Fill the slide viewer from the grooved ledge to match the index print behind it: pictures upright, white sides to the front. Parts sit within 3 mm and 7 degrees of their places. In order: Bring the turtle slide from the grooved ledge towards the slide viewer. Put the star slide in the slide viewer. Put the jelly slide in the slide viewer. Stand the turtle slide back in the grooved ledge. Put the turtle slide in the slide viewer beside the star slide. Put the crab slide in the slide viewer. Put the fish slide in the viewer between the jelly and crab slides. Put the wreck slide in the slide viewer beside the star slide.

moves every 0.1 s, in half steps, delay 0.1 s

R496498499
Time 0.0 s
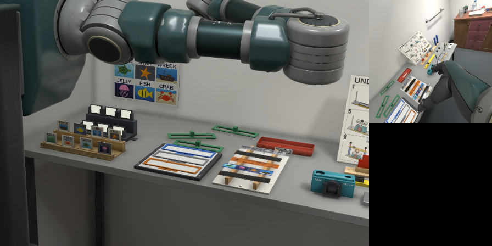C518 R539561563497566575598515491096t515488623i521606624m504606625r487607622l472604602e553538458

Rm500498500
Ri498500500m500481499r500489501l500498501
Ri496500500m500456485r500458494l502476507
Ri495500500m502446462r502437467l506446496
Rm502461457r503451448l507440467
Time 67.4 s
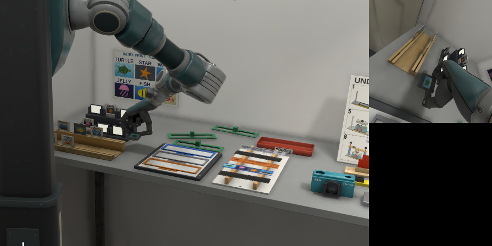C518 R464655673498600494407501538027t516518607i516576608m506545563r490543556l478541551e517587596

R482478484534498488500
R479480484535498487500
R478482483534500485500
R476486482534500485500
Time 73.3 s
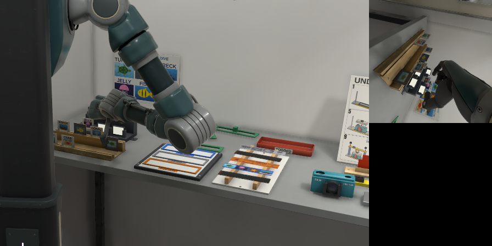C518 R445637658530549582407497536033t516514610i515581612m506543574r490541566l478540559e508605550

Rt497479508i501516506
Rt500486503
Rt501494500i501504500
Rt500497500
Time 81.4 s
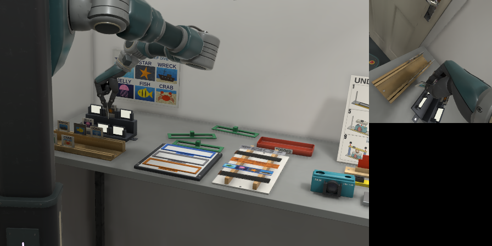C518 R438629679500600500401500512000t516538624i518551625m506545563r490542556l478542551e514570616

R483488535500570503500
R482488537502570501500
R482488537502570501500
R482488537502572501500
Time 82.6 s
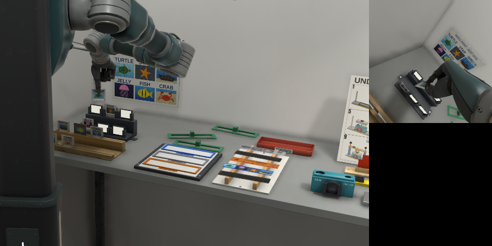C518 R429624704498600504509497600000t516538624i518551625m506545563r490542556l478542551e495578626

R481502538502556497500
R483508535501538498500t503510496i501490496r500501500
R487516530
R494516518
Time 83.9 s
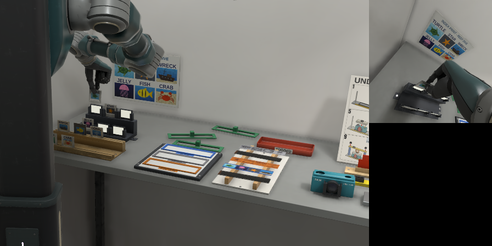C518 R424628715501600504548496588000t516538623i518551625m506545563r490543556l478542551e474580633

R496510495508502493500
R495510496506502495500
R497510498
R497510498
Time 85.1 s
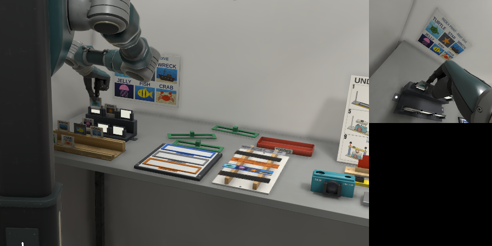C518 R424635715506599510549488586000t516538623i518551625m506545563r490543556l478542551e472583632

R498510496
R498510496
R498510499
R498510499
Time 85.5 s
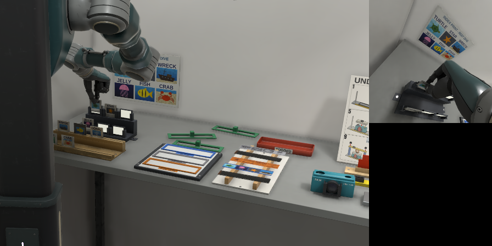C518 R424637715506599510549488586000t516538623i518551625m506545563r490543556l478542551e471583632

R497510498
R498508496
hold
hold
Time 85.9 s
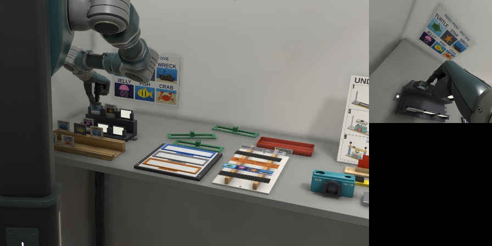C518 R424639715506599510549488586000t516538623i518551625m506545563r490543556l478542551e471584631

R498500499t502509497i501491496
R497498498t501504499i500496499
Rt500499500i500501500
R498498496i500501500
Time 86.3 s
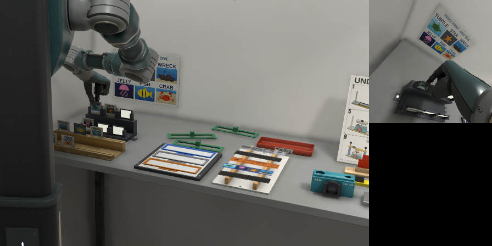C518 R424639715506599510549488586000t516538623i518551625m506545563r490543556l478542551e471584631

R498498496t500499500i500503500
R498494496t501499499i500504500
R496480495t501497500i500506500
R496464489t500493500i499510498m500499505r500498503l500498504
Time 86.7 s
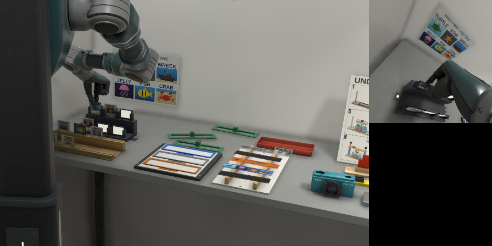C518 R424639715506599510549488586000t516535624i518551626m506545563r490543556l478542551e471584631

R492464461504498511500t499495501i498513498m500498507r500499503l500499503
R486474429506498522500t499498501i498508500m500498507r500498506l501498506
R483490409508498529500t499501500m500498504r500500504l501499504e568530456
R480500404510498533500i499499501m500499503r500500504l500500503e564532448
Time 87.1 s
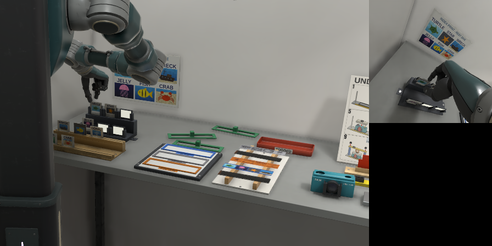C518 R422633707498599512549490586009t516530624i516564624m507543569r490541560l478540555e478586628

R479510401509498534500t499501500m500500502r500500502l500500502e562538439
R478516400509498534500m500501502r500500502e555538434
R478522403509498534500l501500501
R479526406509498534500m500501502r500499501l501500501
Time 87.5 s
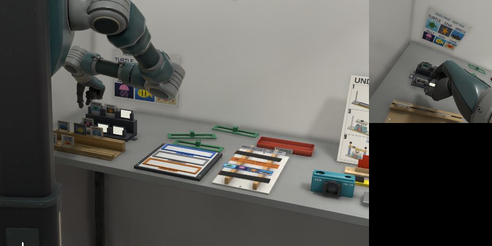C518 R418634687474595519550496586007t515531624i515563625m507542572r490541564l478539558e492593616

R480532407511498536500r500499501
R481540410510498533500e541528420
R483550419508498526500e529522429
R485556434505498519500e515520441
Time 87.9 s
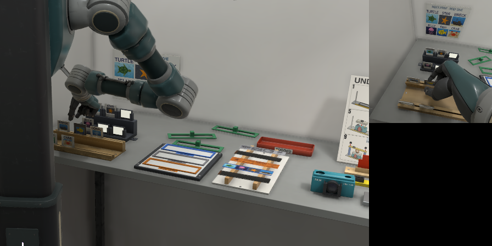C518 R413640668451584525549503587007t515531624i515563625m507543574r490540565l479539559e500601599

R489552459
R496542482
R498528496
R498518499
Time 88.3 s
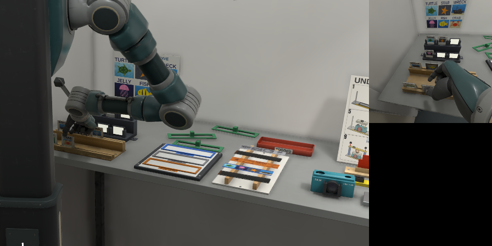C518 R411650659444578527548505587007t515531624i515563625m507543574r490540566l479539559e502604590

hold
R498502499
hold
hold
hold
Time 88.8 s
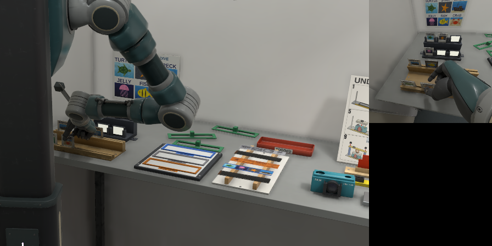C518 R411653659444579526548505587007t515531624i515563625m507543574r490540566l479539559e501605590

R497502498t500505500i500495500
R497502498502500501500
Rt500505500i501494500
Rt500504500i501494500
Rt500504500i501495500
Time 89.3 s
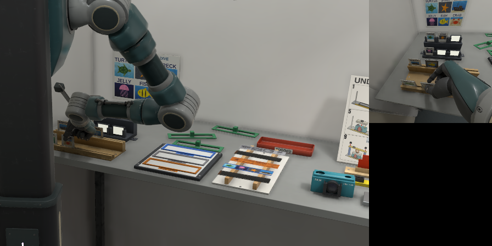C518 R411653659443578527548505587000t515536624i516557626m507543574r490540566l479539559e501605589

Rt500504500i501494500
Rt500505500
Rt500504498i500496498
Rt501508497i501492497m500500497r500500498l500500498
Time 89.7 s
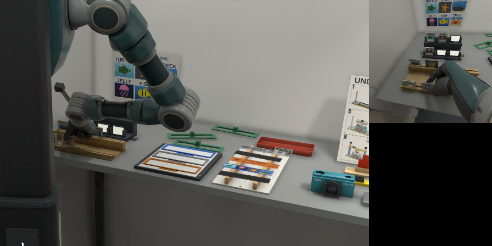C518 R411653659443578527548505587000t515539625i517553626m507543574r490540566l479539559e501605589

Rt501511495i502488495r500500497
Rm500500497r500500497l501500497
R498494499m500500497r500500497
R498480499m500500497r500500497l501501498
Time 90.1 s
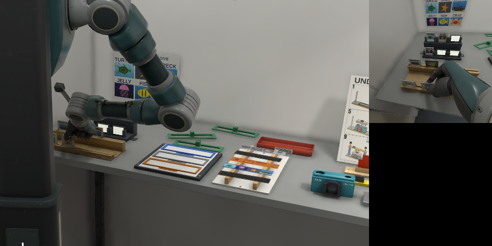C518 R411653659444578527548505587000t515540624i517552625m507543571r490540562l479539557e501605589

R500464500m500500497r500500497l500500498
R508446506e518480516
R521434516m500500497r500501497l500500498e529470522
R543434533e541460521
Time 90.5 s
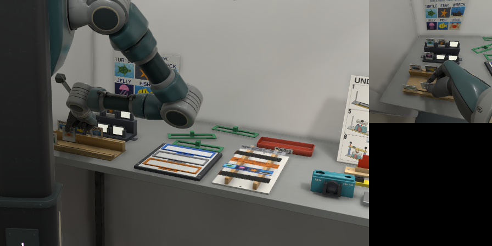C518 R412644660444578527548505587000t515539624i517552625m507544567r490540559l479539554e503603591

R561444549m500500497r500501498l500501498e549452518
R572458560e550446513
R577476564e547446508
R579490565m500501499r499501499l500501499e542452504
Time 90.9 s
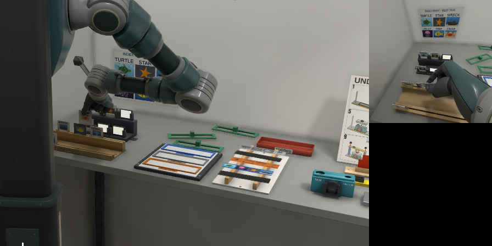C518 R426634671444578527548505587000t515539624i517552625m507544564r490541557l478540552e512594595

R579500565e535458504
R576510563e526466502
R570518556e518474503
R551524542
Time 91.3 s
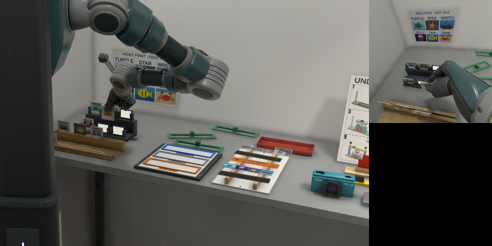C518 R442635685443578527548505588000t515539624i517552625m507545563r490542556l478541551e519585596

R531526526
R513522510
R503514500
R498508499
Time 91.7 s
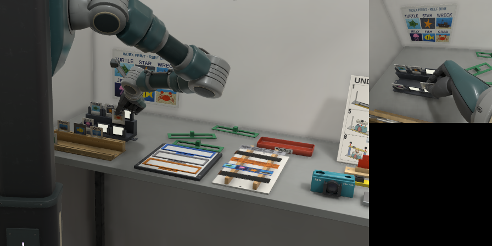C518 R448640690443578527548505588000t515539624i517552625m507545563r490542556l478541551e520584596

hold
R497500498
hold
hold
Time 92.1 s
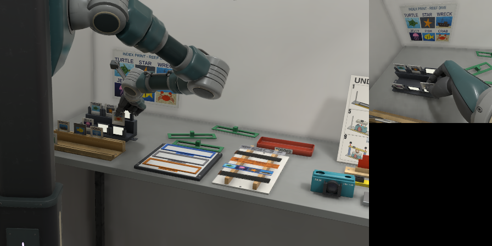C518 R448641690443578527548505588000t515539624i517552625m507545563r490542556l478541551e520584596

hold
R497502498500502497500t502511496r500501499
R495504496502506497500
R494508495502506497500
R495510496501504498500
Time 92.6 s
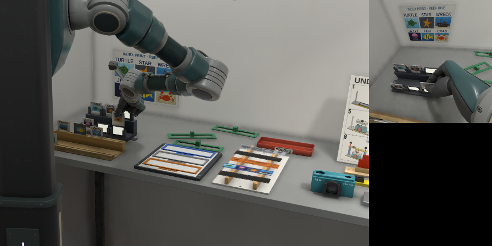C518 R448642690445578529550503586000t515540624i517552625m507545563r490543556l478541551e519585596

R497512498501504498500
R497510498
R498510499
R498510499
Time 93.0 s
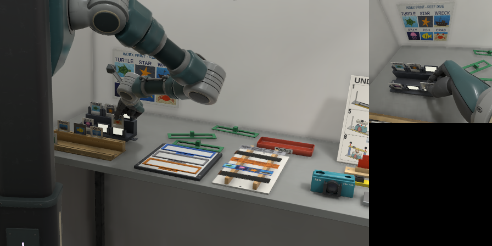C518 R448644690447579530552503585000t515540624i517552625m507545563r490543556l478541551e517588595

R500512497
R500510497
R498510499
R497510498
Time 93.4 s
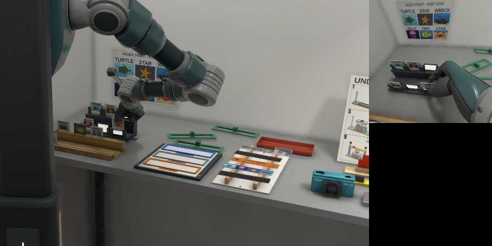C518 R448647690447579530552503585000t515540624i517552625m507545563r490543556l478541551e517589595

R497510498
R498510499
R498510499
R497510498
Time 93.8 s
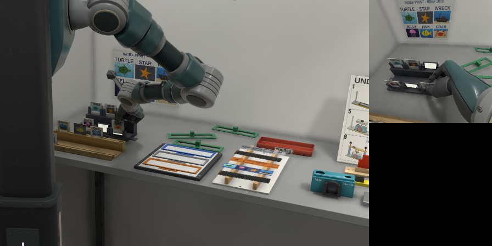C518 R448649690446579530552503585000t515540624i517552625m507545563r490543556l478541551e516590595

R498510496
R500510497
R500508497
hold
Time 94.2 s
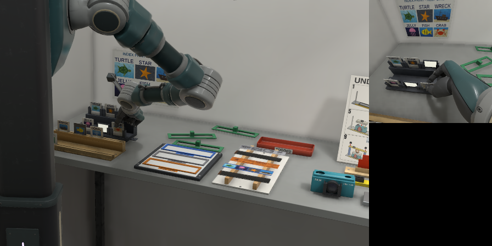C518 R448651690446579531552502585000t515539624i517552625m507545563r490543556l478541551e515591594

R498498499
hold
hold
hold
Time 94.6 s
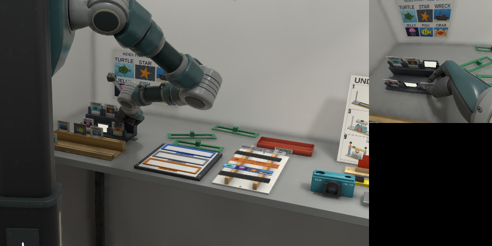C518 R448651690446579530552503585000t515539624i517552625m507545563r490543556l478541551e515591594

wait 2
Rt502506498i501494498
R497498498t500501500i500499500
Rt500499500i500501500
Rt500499500i500501500
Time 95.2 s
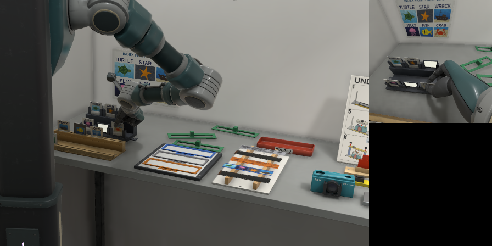C518 R448651690447579530552503585000t515538624i517553626m507545563r490543556l478541551e515591594

Rt500498500i500502500
Rt500498500i499503500
Rt500494500i498509500m500499503r500499502l501499502
Ri499508500m500500504r500498506l500499503
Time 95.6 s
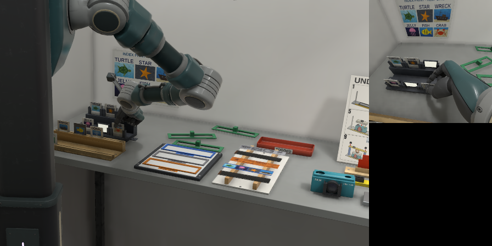C518 R448651690447579530552503585000t515536624i516556625m507545563r490543556l478541551e515591594

Rm500498505r500500505l500499503
Rm500499507r500499503l501499505
Rr500500502l501499504
R500498497m499501504r500500502l501499504
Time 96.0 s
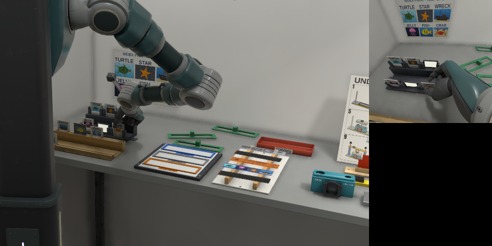C518 R448651690447579530552503585006t515531624i516563625m507543571r490541561l479539556e515591594

Rr500500502l500500502
Ri499500500r500500502
R497492498500498500500m500500501r500500502l500500501
R497478498498496499500
R496470499498484496500r500499501
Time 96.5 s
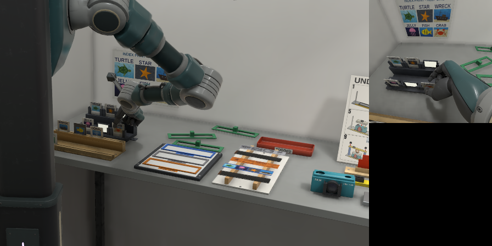C518 R448650690446579530552503585007t515531624i515563626m506543574r490541565l478539559e515591594

R490474500498462493500r500499501
R484480498497444490500
R480484497498436489500e522418554
R481488495500438487500
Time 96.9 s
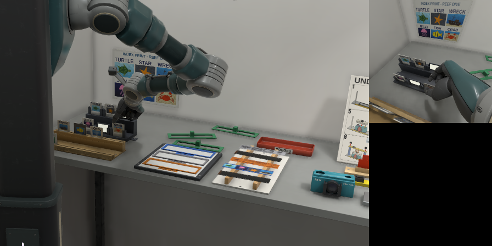C518 R446645689444582515530502595007t515531624i515563626m506543574r490540566l478539560e520582599

R482490497500446490500
R482492494500454493500
R484492495503458492500
R486494495503464492500e482440549
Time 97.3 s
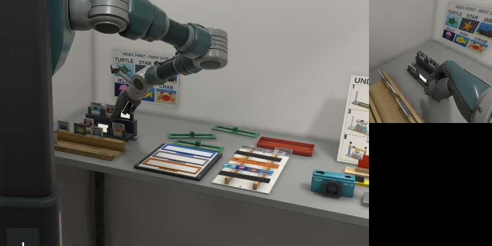C518 R442644688449586494490501599007t515531624i515563626m506543574r490540566l478539560e520566612

R488494496503468492500e486478525
R485496493502470494500
R483494492502468494500
R480496490503458492500
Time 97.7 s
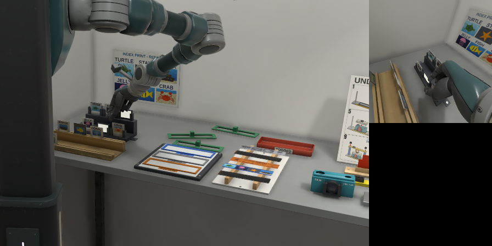C518 R441643687456588485466500594007t515531624i515563626m506543574r490540566l478539560e517559618

R474494488507442490500
R471494488510434490500
R470494490512432491500
R471496488513432492500
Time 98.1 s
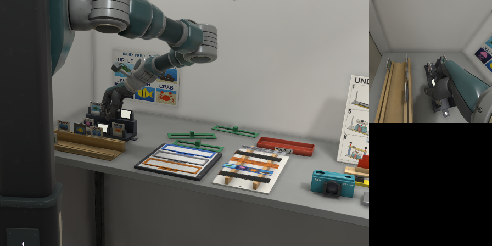C518 R437642685469592475434499575007t515531624i515563626m506543574r490540566l478539560e513566619

R471496488515430494500
R471494488514430495500
R471496488515432497500
R474496488516432499500e446500534
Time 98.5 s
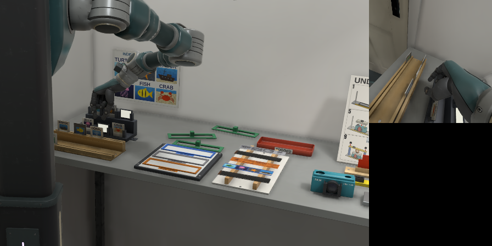C518 R431641683487595473406496533007t515531624i515563626m506543574r490540566l478539560e503570625

R475496486516432499500e446496534
R475498486514432501500e441500531
R474500485513434502500e441500528
R474498488514434505500e439498527
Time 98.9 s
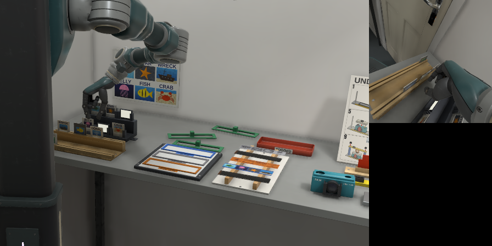C518 R427641681498598481402495483007t515531624i515563626m506543574r490540566l478539560e492570632

R475498486514432505500e439498524
R475500486512432507500e437500520
R475502486510432510500e437496517
R477504487510438510500
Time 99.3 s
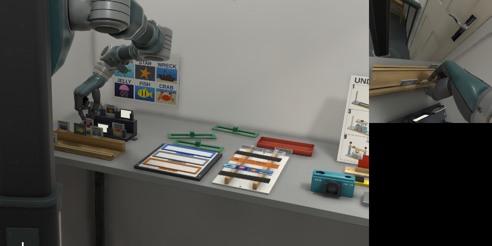C518 R422641679501600491421495438007t515531624i515563626m506543574r490540566l478539560e480570637

R475504486508446509500
R480514487504464505500
R484524491502484501500
R490526493
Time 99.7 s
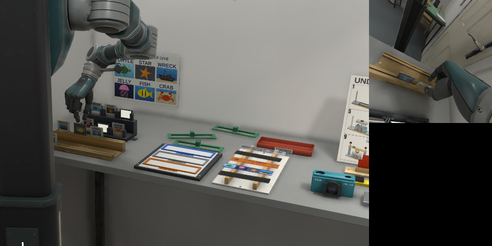C518 R417643677497600496451495413007t515531624i515563626m506543574r490540566l478539560e470570639

R496516495500500500500
R498508496
hold
R497502498
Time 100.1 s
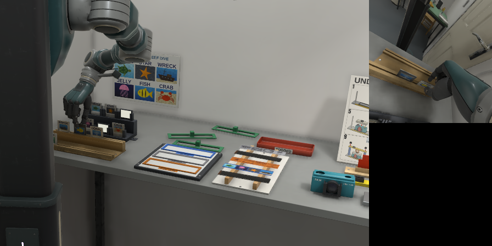C518 R416647676497600495452494412007t515531624i515563626m506543574r490540566l478539560e467572639

R498500499
hold
hold
Ri500498500
Rt500504500i501495500
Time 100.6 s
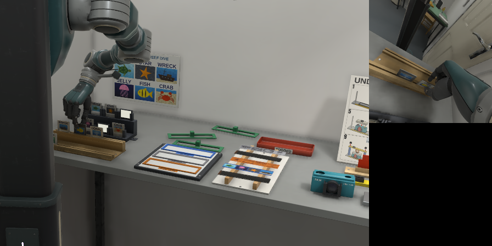C518 R416647677497600495452494412007t515531624i515563626m506543574r490540566l478539560e467572639

Ri501494500
Rt500504500i501494500
Rt500504500i500494500
Rt500504500i500494500
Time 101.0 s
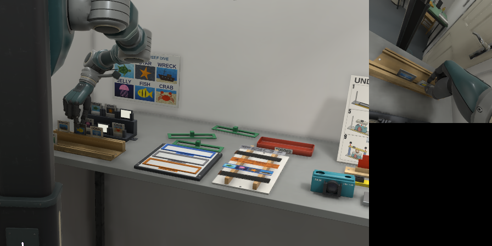C518 R416647677497600495452494412000t515535624i516557626m506543574r490540566l478539560e467572639

Rt500504500i501495499
Rt500504500
Rt500503499i501495499
Rt501507497i501491497m500500497r500500498l501501498
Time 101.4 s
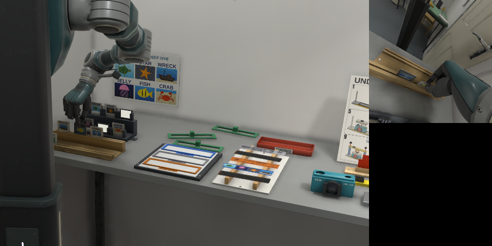C518 R416647677497600495452494412000t515538625i517553626m506543574r490540566l478539560e467572639

Rt501510496i502487495r500500497
Rt501511496m500500497r500500497l501500497
R498494496i502489496m500500497r500500497l501500497
R500484497m500500497r500500497
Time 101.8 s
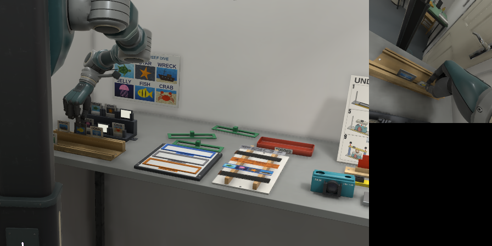C518 R416647677497600495452494412000t515538624i517551625m506543571r490540563l479540557e467572639

R498470499m500500497r500500497l500500498
R500470500500516500500m500500497r500500497l500500498
R502478501500538500500
R508486503500556500500m500500497r500501497l500501498e566498485
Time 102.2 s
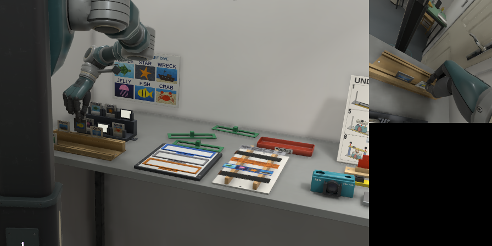C518 R416643677497600496449495414000t515538624i517551626m506544567r490540560l479540554e471570639

R510488507500566500500e576498480
R512488511500572500500e578500474
R510490510499572502500t502511496m500501498r500501499l500501499e574502468
R510490510502572501500e570498468
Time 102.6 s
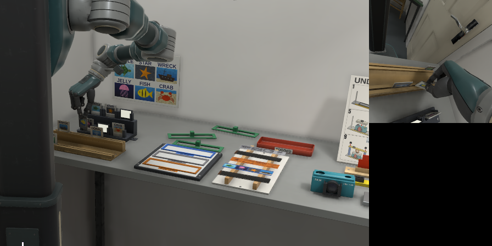C518 R418640679496600497416495446000t515538624i517551626m506544565r490541557l478541552e486570635

R510494510500572500500e565494467
R512494511500572500500r499502499e559490469
R513494512500572500500e552482474
R512494511500572500500
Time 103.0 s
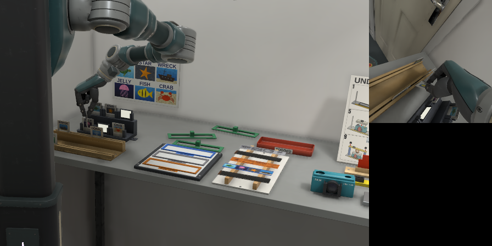C518 R421639682495600499400495496000t515539624i517551626m506545563r490542556l478541551e500569628

R509494512500570500500
R509494512502568501500e527486485
R508496509499566502500e520516477
R508496509499568502500e512540471
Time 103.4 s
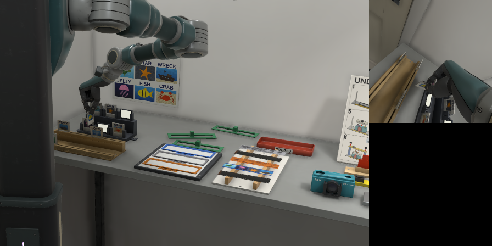C518 R424638685495600502411495545000t515539624i517551626m506545563r490543556l478542551e508564625

R510496513500570500500e502546474
R512496514501572498500
R512498514501574498500
R511498516500574500500
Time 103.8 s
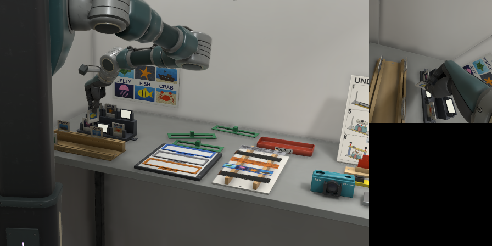C518 R426637687496600503443495582000t515539624i517551626m506545563r490543556l478542551e509572619

R511498516500574500500
R510498513500572497500e459532511
R510498513500572497500e452526516
R512500514500572497500e447524520
